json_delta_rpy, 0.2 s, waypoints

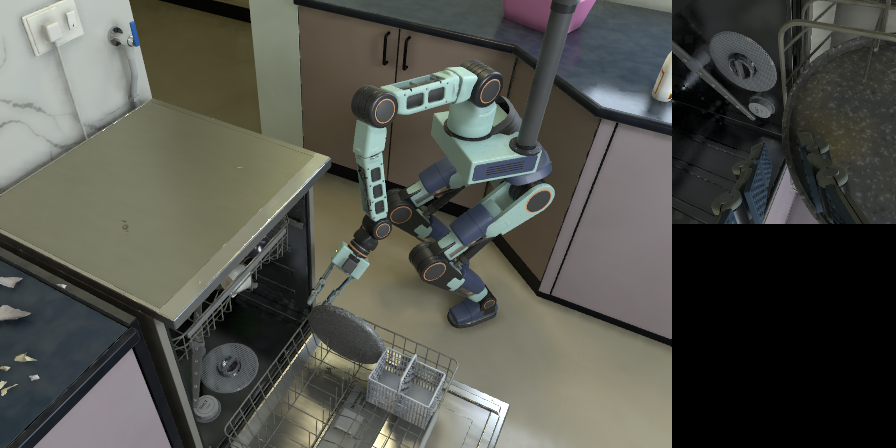R 562 243 262, 69 26 -68, -70 49 -52, 28. Camera 814 1288 1539, -21 -71 -67, -96 27 1

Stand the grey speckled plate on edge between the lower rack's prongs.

{"arm": {"position": {"x": -2.2, "y": -0.4, "z": 2.0}, "rotation": {"roll": 0.0, "pitch": 0.1, "yaw": 0.0}}}
